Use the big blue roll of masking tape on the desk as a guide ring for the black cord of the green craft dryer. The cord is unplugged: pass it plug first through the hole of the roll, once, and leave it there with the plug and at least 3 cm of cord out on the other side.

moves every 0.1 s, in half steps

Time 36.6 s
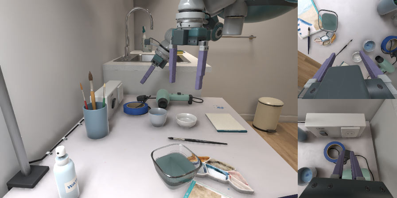C520 R491549440445583511519500598017e573491460 L525532364500600500434500575080e561476322

hold
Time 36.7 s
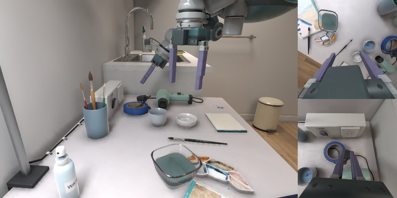C520 R491549440445583511519500598017e573491460 L525532364500600500434500575080e561476322

done
